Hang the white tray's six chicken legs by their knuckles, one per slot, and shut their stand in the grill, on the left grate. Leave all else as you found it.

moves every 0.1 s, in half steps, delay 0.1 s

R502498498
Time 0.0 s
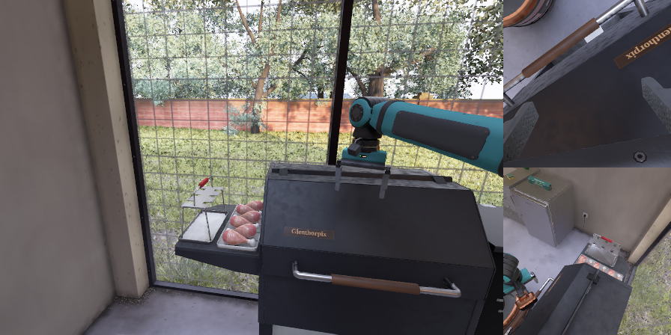C515 R582563409500600500414500550110

R502496498500494500500
R500496498500484502500
R500494496500472502500
R500494496502464504500
R500492496502456504500
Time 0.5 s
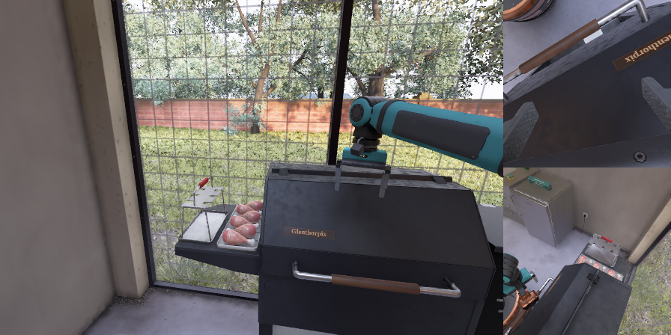C515 R582563409499600500409499541110

R500492498502454504500
R500490498502452502500
R500492498502454502500
R500492496502454504500
R502492496502454504500
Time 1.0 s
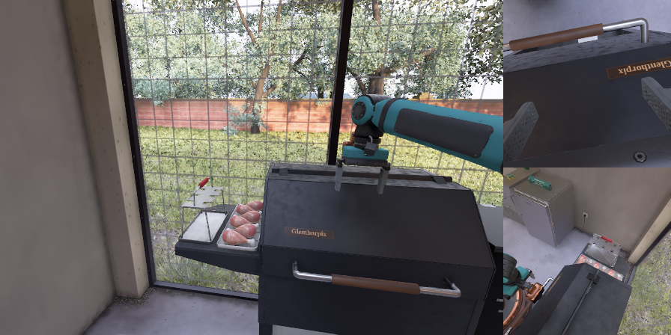C515 R581562409497600501400497504110

R502492496502452504500
R500492496502452504500
R500492496502454504500
R500492498502454504500
R500492498504454503500
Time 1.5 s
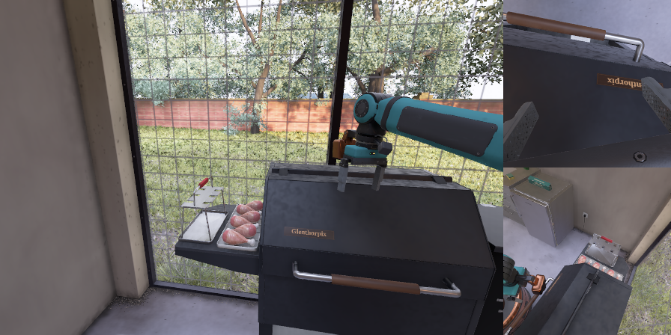C515 R581560409494600501405494469110

R500492498504454503500
R500492496504454503500
R500490496504454503500
R500490498504454503500
R502490498504454503500
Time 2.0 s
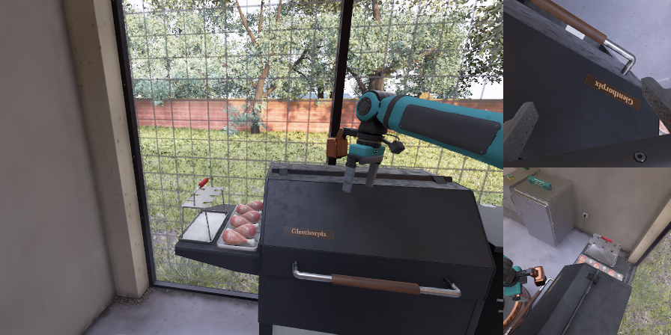C515 R581559409491600501420494440110

R502492498506454501500
R500492496506454501500
R500492496506452503500
R500490496506452503500
R502490498506454503500
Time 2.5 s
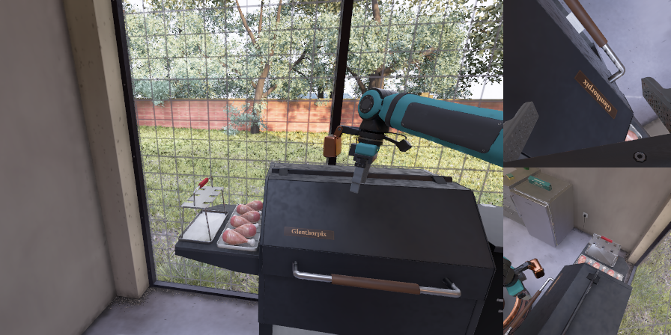C515 R581558409489599502449496414110

R500490498506454503500
R500492498504460503500
R500494498504466502500
R500496496502478502500
R500496496502488500500
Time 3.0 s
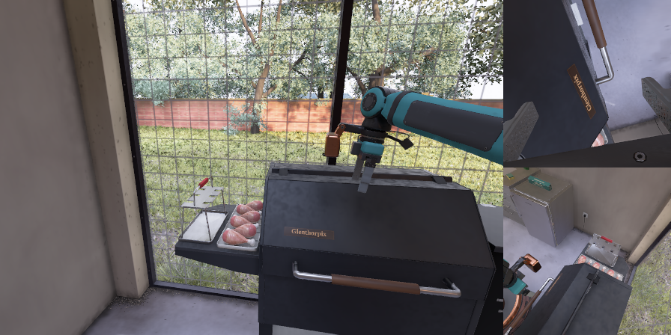C515 R581557409486599502474499403110

hold
hold
hold
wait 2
R501496494
hold
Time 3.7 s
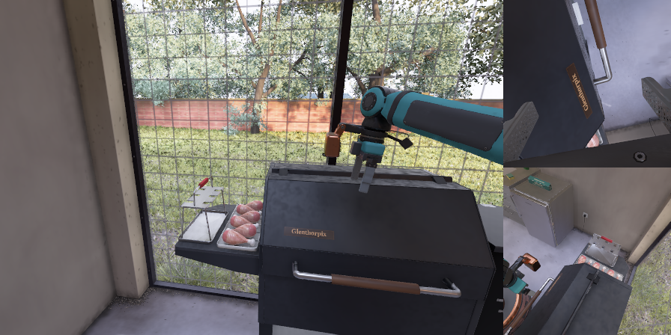C515 R581557409486599502477499403110

R501494494
R502496496
hold
hold
B500501500
B498504498
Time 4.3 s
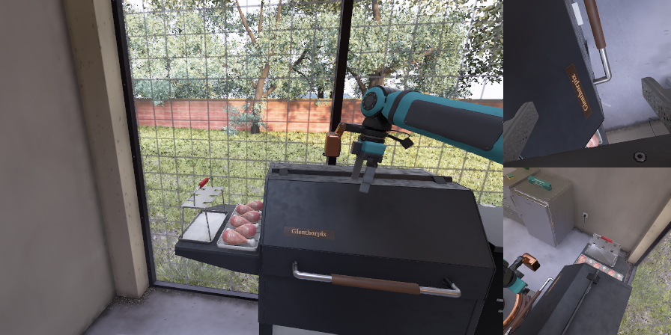C515 R581556408486599502477499403110

B496508496
B494513494
B493517493
B491521490
B489526488
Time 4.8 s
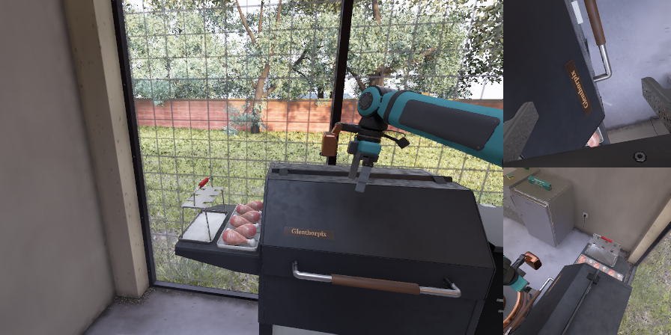C515 R578556409486599502476499403110

B487530486
B486534485
B484538483
B483542481
B481546479
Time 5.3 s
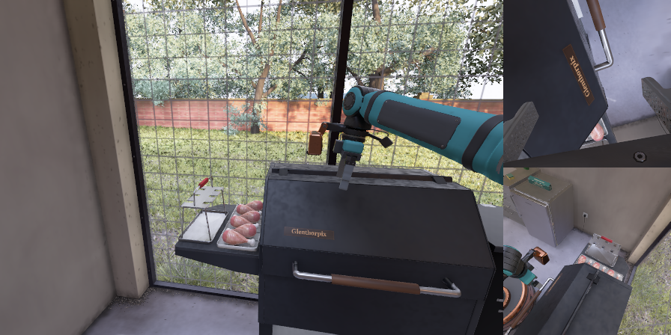C515 R567556414487599503470499404110

B480549478
B478552477
B477555475
B476559473
B475562472
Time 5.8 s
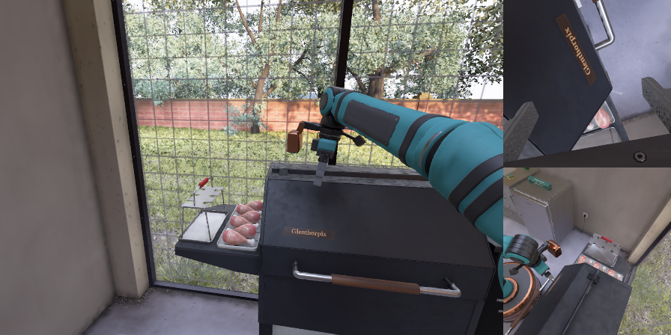C515 R552556422487599504463499407110

B474564472
B473566471
B473568469
B472569468
B471571468
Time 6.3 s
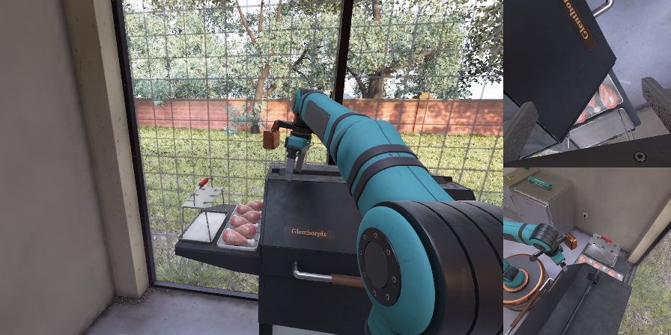C515 R533556434487599506453499412110

B471572468
B471573467
B470574467
B470575467
B470575467
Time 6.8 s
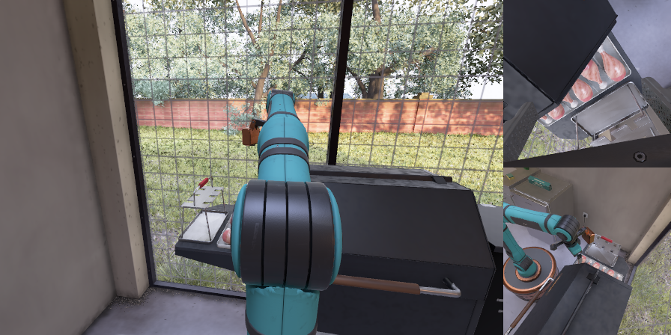C515 R514556449488599507443499418110

B471574466
B470573466
B471573467
B471572468
B472571468
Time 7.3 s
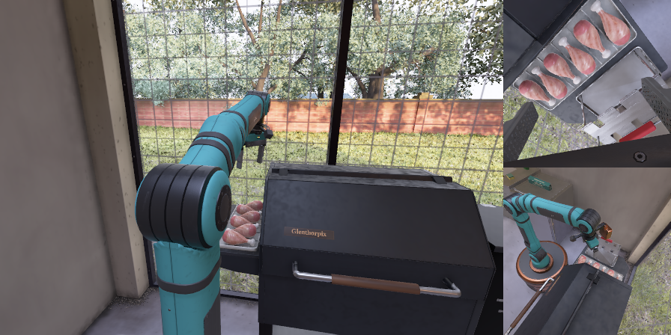C515 R496556467489599508434499425110

B472569469
B473567470
B473565471
B474563472
B475560473
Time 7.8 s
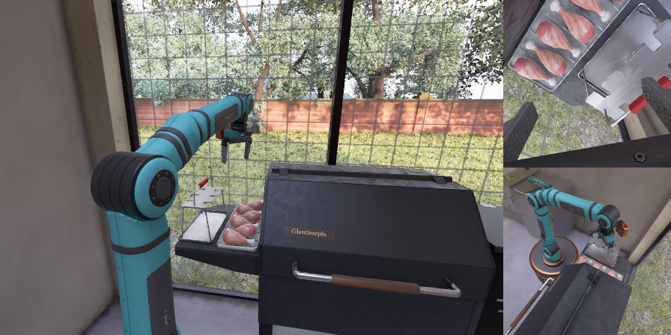C515 R482556485490599509426499433110

B477557474
B478554475
B479552477
B480548478
B482544480
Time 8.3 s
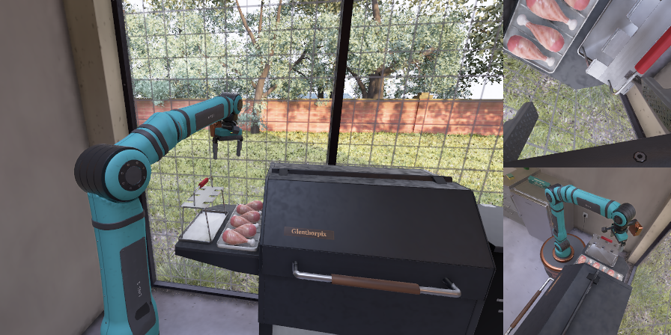C515 R472556501491599510420499440110

B483540482
B484537483
B486533485
B488529487
B490524489
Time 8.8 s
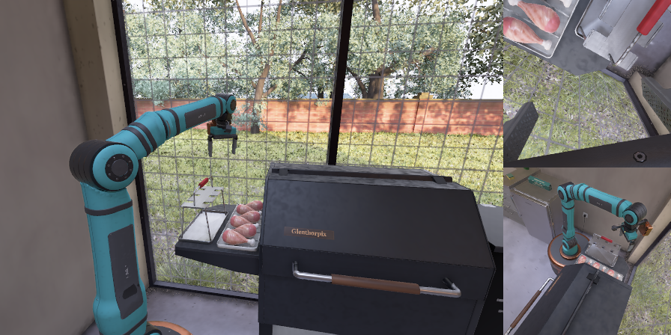C515 R466556512492599511417499445110

B492520491
B493515493
B495511495
B497507497
hold
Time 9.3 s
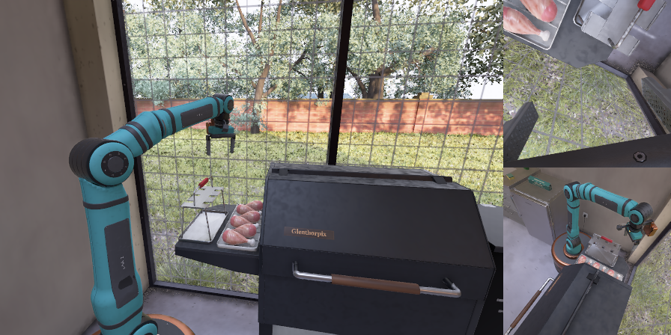C515 R464556517492599511415499447110

hold
hold
hold
hold
R503498477500496498500
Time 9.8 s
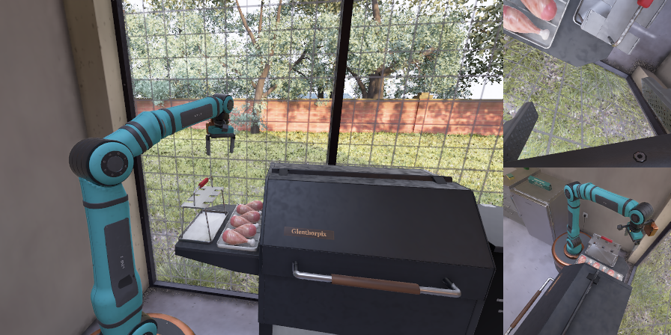C515 R464556518492599511415499447110

R508496453499490494500
R516496417501482490500
R520496395501476488500
R524498382500474486500
R524496378500472486500
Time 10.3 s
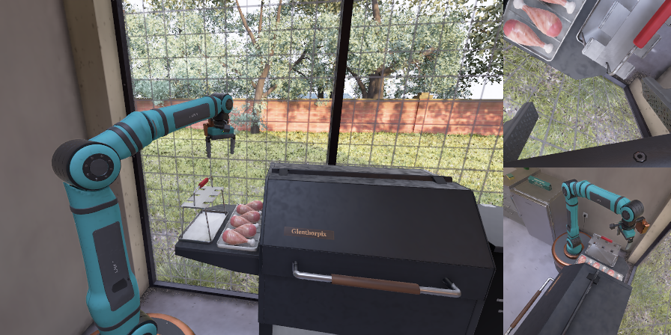C515 R467556504496599511422504438110

R526496378500472486500
R526496378498472486500
R526496378498474486500
R524498378498474484500
R524496378498474484500
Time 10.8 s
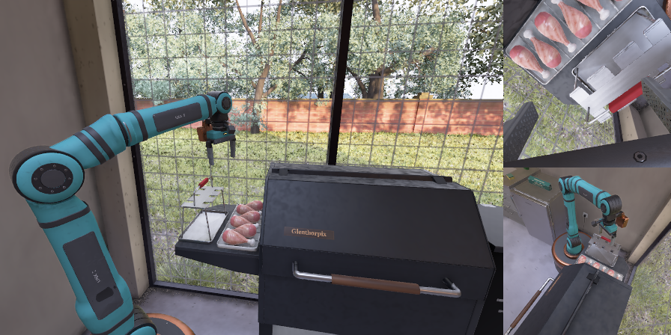C515 R473556475505599511439512422110

R524498378498474484500
R524496380498474484500
R522496385498474484500
R517498403496478486500
R512498430497484490500
